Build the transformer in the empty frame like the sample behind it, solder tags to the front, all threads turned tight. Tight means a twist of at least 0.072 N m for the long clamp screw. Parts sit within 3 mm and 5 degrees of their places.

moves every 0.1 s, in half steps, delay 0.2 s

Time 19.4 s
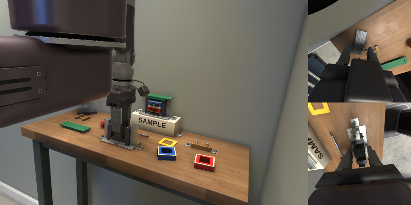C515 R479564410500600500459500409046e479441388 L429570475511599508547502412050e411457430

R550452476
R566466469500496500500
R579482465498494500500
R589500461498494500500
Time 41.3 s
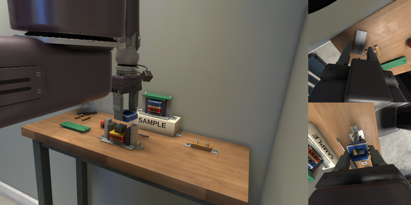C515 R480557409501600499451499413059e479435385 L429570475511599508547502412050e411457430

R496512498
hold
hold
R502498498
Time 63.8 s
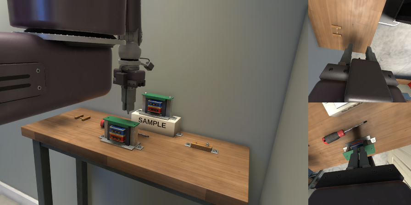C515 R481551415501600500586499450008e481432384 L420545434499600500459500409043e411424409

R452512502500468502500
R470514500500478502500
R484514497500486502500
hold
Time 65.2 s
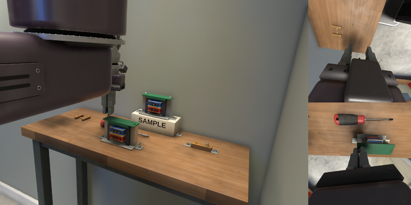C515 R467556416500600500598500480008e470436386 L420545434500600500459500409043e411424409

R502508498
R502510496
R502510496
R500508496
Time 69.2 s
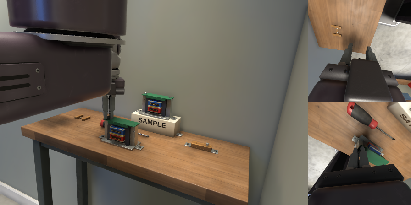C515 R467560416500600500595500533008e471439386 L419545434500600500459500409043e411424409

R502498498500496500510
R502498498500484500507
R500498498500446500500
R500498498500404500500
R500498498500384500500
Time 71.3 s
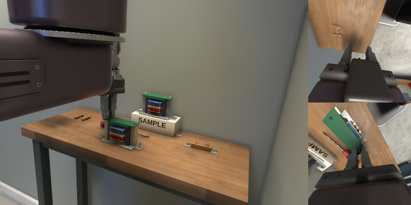C515 R467559416500600500438500421015e470439387 L420545434500600500459500409043e410424409

R502498498500382500500
R500498498500382500500
R500498498500382500500
R500498498500382500500
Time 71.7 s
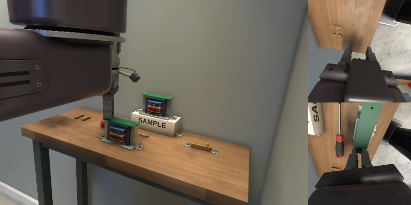C515 R467559416500600500522500402015e470439387 L420545434500600500459500409043e410424409

R500498498500382500500
R502498496500380500500
R502498496500388502485
R500500498500428502500
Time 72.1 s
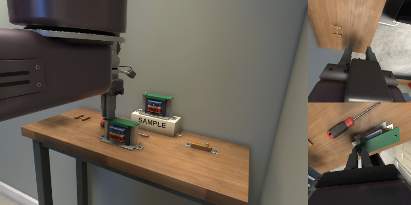C515 R467559416500600500589500455015e470439387 L420545434500600500459500409043e410424409

R500500498500476500500
R500500498500540500500
R500500498500594500500
R502500498500618500500
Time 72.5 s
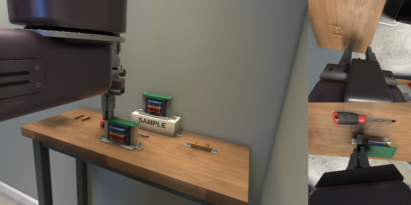C515 R467559416500600500596500474008e470439387 L420545434500600500459500409043e410424409

R502500498500622498500
R502500498500622498500
R502500498500620500500
R502500498500620500500
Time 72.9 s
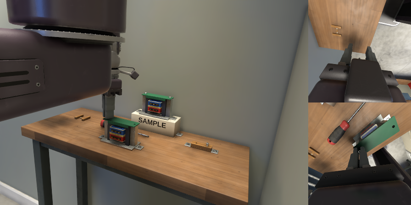C515 R466559416500600500540500409008e470439387 L419545434500600500459500409043e410424409

R502500498500620498500
R502500498500620498500
R502500498500620500500
R502500498502620500500
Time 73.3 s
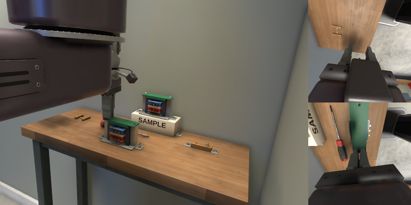C515 R466559416500600500454500411008e470439387 L419545434500600500459500409043e410424409

R502500498500620498500
R502500496500620500500
R502500496500620500500
R502498496500620500500
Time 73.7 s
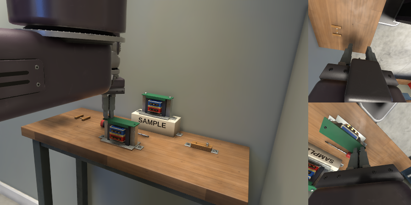C515 R467559416500600500402500480008e470439386 L419545434500600500459500409043e410424409

R500498496500620498500
R500498496500620498500
R500500496502620500500
R500498496502620500500
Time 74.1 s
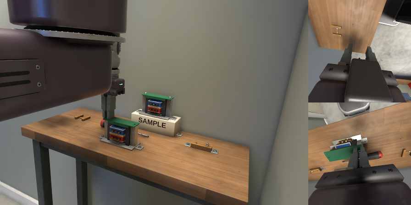C515 R467559416501600500423501564008e470439386 L420545434500600500459500409043e410424409

R500498498500622500500
R500498498500620500500
R500498498502620500500
R500500498502620500500
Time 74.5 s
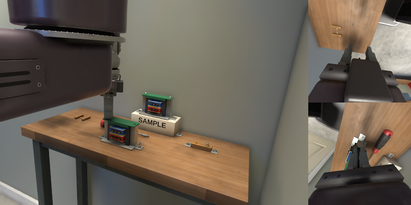C515 R467559416500600500503500600008e470439386 L420545434500600500459500409043e410424409

R500500498500620500500
R500500498500620500500
R500498498502612500500
R500498498502570498500
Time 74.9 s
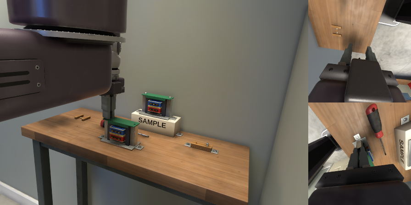C515 R467559416500600500573500569008e470439386 L420545434500600500459500409043e410424409

hold
R500498498500504500500
hold
hold
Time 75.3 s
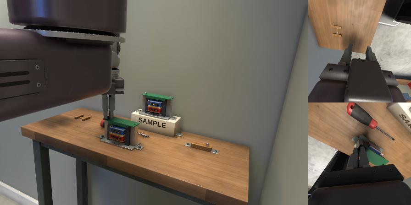C515 R467560416500600500595500532008e470439386 L420545434500600500459500409043e410424409

R500498498500496500510
R500498498500484500507
R500498498500444500500
R502500498500404502500
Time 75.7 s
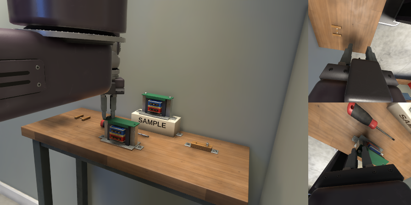C515 R467559416500600500593500537015e470439386 L420545434500600500459500409043e410424409

R502500498500386502500
R500498498500382500500
R500498498500382500500
R500498498500380500500
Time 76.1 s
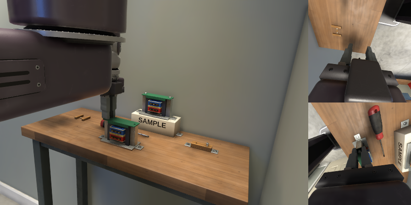C515 R467560416500600500540500592015e470439386 L420545434500600500459500409043e410424409

R500498498500380500500
R500498498498382500500
R502498496498382502500
R502498498500382502500
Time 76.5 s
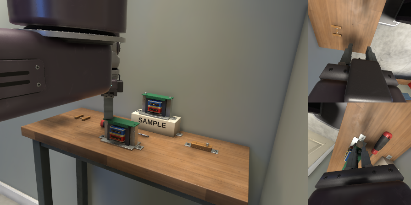C515 R466559416501600500454500589015e470439386 L420545434500600500459500409043e410424409

R502498498500382500500
R500498498500380500500
R500498498500380500500
R500498498500382500500
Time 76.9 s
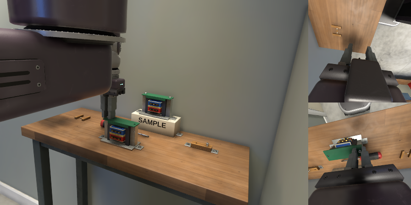C515 R467559416500600500402500520015e470439386 L420545434500600500459500409043e410424409

R500498496500382500500
R500498498500382500500
R502500498498382500500
R502500498498382500500
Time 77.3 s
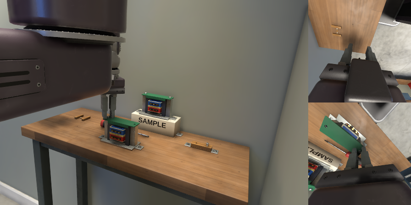C515 R467559416500600500422500437015e470439386 L420545434500600500459500409043e410424409

R500498498500380502500
R500498498500380502500
R500498498500382500500
R500498498500382500500
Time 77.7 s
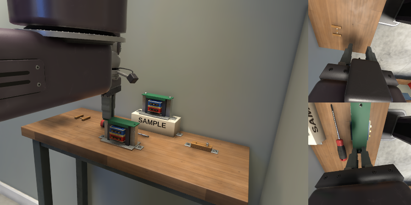C515 R467559416500600499500499400015e471439386 L420545434500600500459500409043e410424409

R500498498500382502500
R502498498500382502500
R502498498502382500500
R500498498502388500485
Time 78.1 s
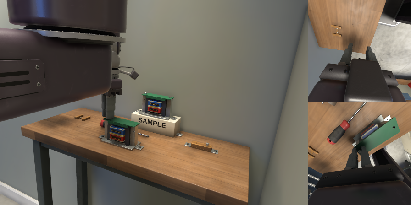C515 R467559416500600499577500437015e470439386 L420545434500600500459500409043e410424409

R500498496500426500500
R500498496500476500500
R500498496500540500500
R500500496500594500500
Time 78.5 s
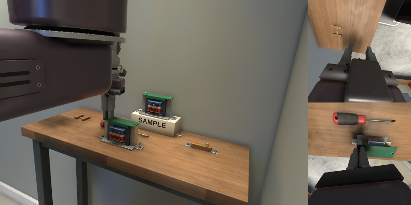C515 R467559416500600500599500485008e470439386 L420545434500600500459500409043e410424409

R500500496500616500500
R500500498500620500500
R500500498500620500500
R500500498500620500500
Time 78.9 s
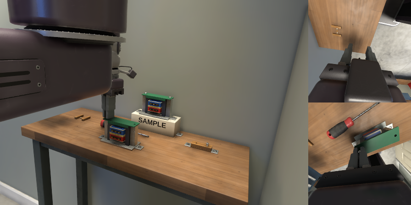C515 R467559416500600500560500420008e470439386 L420545434500600500459500409043e410424409

R500500498500620500500
R500500498500620500500
R500500498500620500500
R500500498500620500500
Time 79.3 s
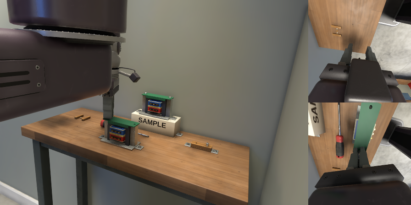C515 R467559416500600500486500401008e470439386 L420545434500600500459500409043e410424409

R500500498500620498500
R500500498500620498500
R500500498502620500500
R500500498502622500500
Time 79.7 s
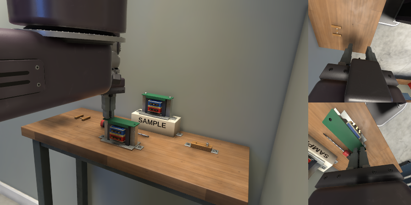C515 R467559416501600499409500459008e470439386 L420545434500600500459500409043e410424409

R500500498502620500500
R500500498500620500500
R500500498500620500500
R502500498502620500500
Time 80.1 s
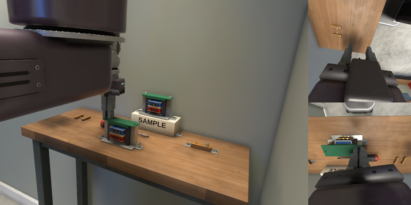C515 R467559416500600500411500546008e470439385 L420545434500600500459500409043e410424409

R502500498502620500500
R502500498500620500500
R502500498500620500500
R502500498500620498500
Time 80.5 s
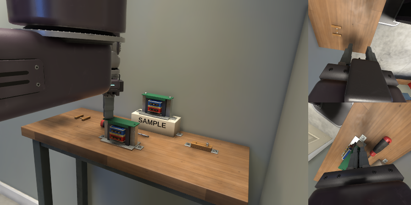C515 R466559416500600500480500598008e471439385 L419545434500600500459500409043e410424409

R502500498500620498500
R502500498502620498500
R502500498502620498500
R502500498500612500500
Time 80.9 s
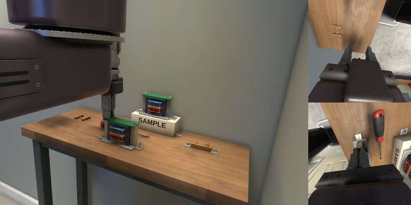C515 R467559416500600500565500576008e470439385 L419545434500600500459500409043e410424409

R502500498500570500500
R502500498500526500500
hold
hold
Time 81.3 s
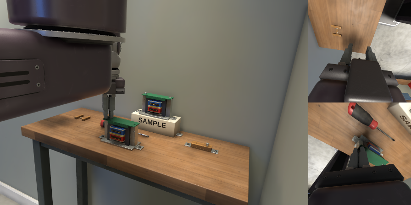C515 R467559416500600500595501533008e471440385 L419545434500600500459500409043e410424409

R502500498502496500510
R502500498502484500508
R500500496500444500500
R500498498500404500500
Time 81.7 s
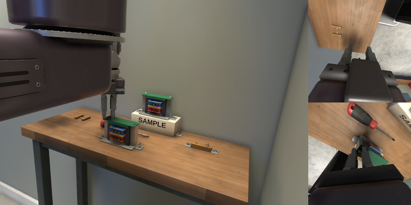C515 R467560416500600500593500537016e471440385 L420545434500600500459500409043e410424409

R500498498500386500500
R500498498500384500500
R500498498500382500500
R500498498500382500500
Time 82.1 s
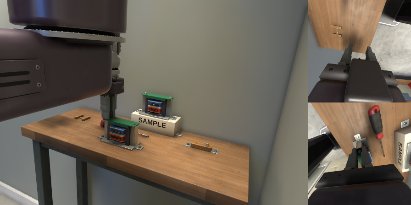C515 R467560416500600500540500592016e470440385 L420545434500600500459500409043e410424409

R500498498500382502500
R502498498498384502500
R502498498500384500500
R500498498500382500500
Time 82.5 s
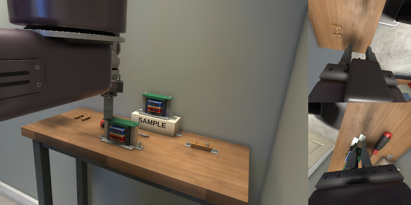C515 R467560416500600500455500589016e471440385 L420545434500600500459500409043e410424409

R500498498500382500500
R500498498500384500500
R502498498500384500500
R502498498500382500500
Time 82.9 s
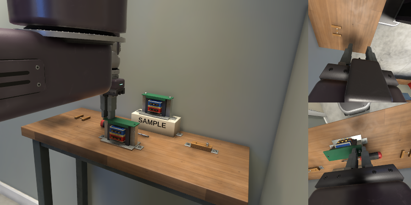C515 R467559416500600500403500523016e470439385 L420545434500600500459500409043e410424409

R500498498498382500500
R500498498498382500500
R500498498500382502500
R500500496500382502500
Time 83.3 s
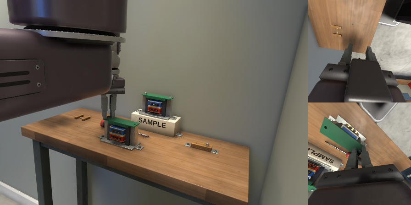C515 R467559416500600500420500440016e470439385 L420545434500600500459500409043e410424409

R502500496500382500500
R502498498500382500500
R500498498500382500500
R500498498500384500500
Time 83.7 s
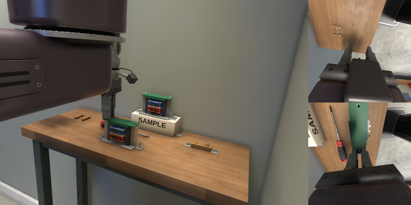C515 R467559416500600500496500400016e471440385 L420545434500600500459500409043e410424409

R500498498500382500500
R500498498500382502500
R500498498500382502500
R502498498500390500485
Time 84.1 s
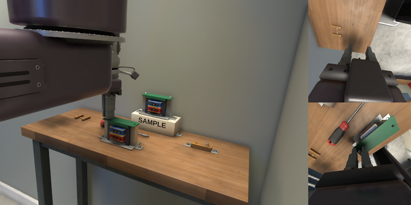C515 R466559416500600500575500433016e470440385 L420545434500600500459500409043e410424409

R502498498500428500500
R500498498500476500500
R500498498500540500500
R500498498502592500500
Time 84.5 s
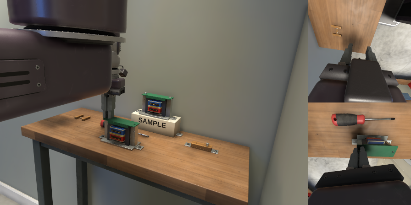C515 R467559416500600500598500481008e470439385 L420545434500600500459500409043e410424409

R500498498502616500500
R500498498500620500500
R500498498500620500500
R500498498500620500500
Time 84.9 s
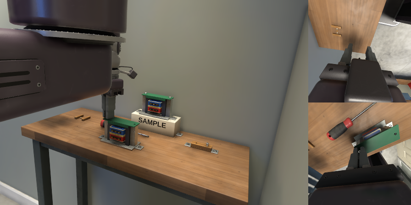C515 R467559416500600500557500418008e471439385 L420545434500600500459500409043e410424409

R500498498500618500500
R500498498500618498500
R500498498500618498500
R500498498502620500500
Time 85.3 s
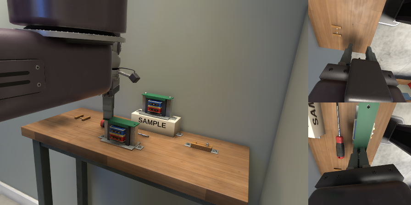C515 R467559416500600500472500404008e470440385 L420545434500600500459500409043e410424409

R500498498502620500500
R500498498500620500500
R500498498500618500500
R500498498502618500500
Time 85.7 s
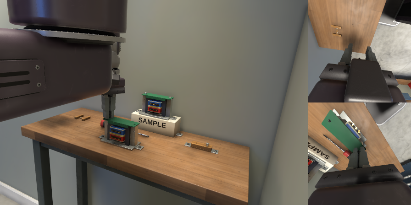C515 R467559416500600500407500462008e470440385 L420545434500600500459500409043e410424409

R500498498502618500500
R500498498500618500500
R500498498500620500500
R500498498502620500500
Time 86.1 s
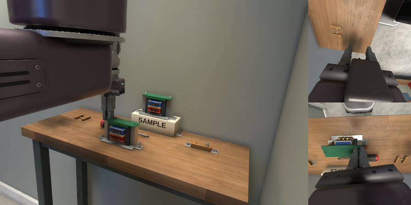C515 R467559416500600500412500547008e470440385 L420545434500600500459500409043e410424409

R502498498502618500500
R502498498500618500500
R502498498500618500500
R502498498500620498500
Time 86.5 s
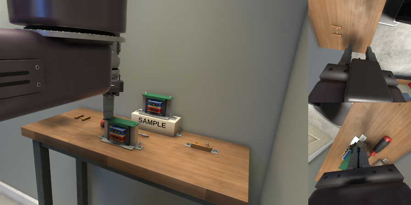C515 R467559416500600500481500598008e471440385 L419545434500600500459500409043e410424409

R502498498500620498500
R502498498502620498500
R502498498502618498500
R502498498502610500500
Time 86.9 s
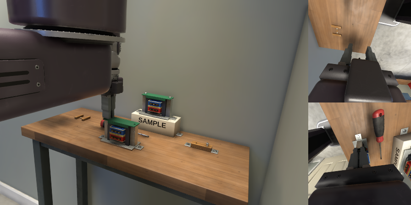C515 R467560416500600500565500576008e471440385 L419545434500600500459500409043e410424409

R502498498500570500500
R502498498500526500500
hold
hold
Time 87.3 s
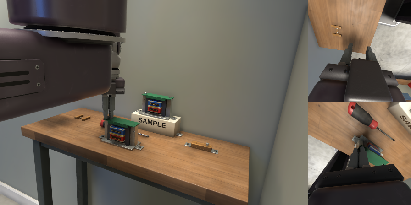C515 R467560416500600500595500533008e471440385 L419545434500600500459500409043e410424409

R500498498500500500514
hold
hold
hold
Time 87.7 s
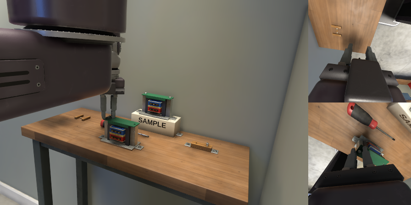C515 R467559416500600500595500532022e471440385 L420545434500600500459500409043e410424409

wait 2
R508490495500492500503
R518480495500484500500
R534476495500474500500
R550478492500462500500
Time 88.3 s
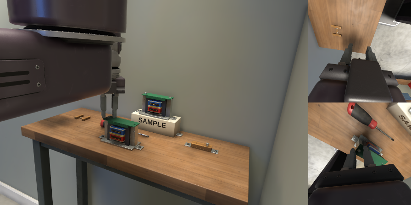C515 R468558416500600500593500538025e472438384 L420545434500600500459500409043e410424409

R567480491500450500500
R583486489500442500500
R597500488500434500500
R603512488500432500500
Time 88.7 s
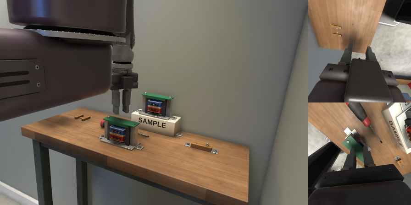C515 R482554414500600500574500567025e481434382 L420545434500600500459500409043e410424409

R605520487500432500500
R607524487500430498500
R607524487500430498500
R607524487500430498500
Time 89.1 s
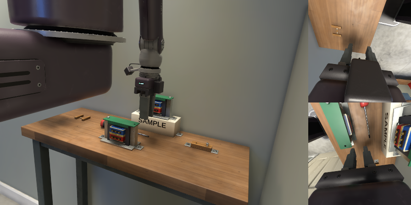C515 R505558412499600500531500595025e497438382 L420545434500600500459500409043e410424409

R605524487502430500500
R605524487500430500500
R605522487500432498500
R601522488500436498500
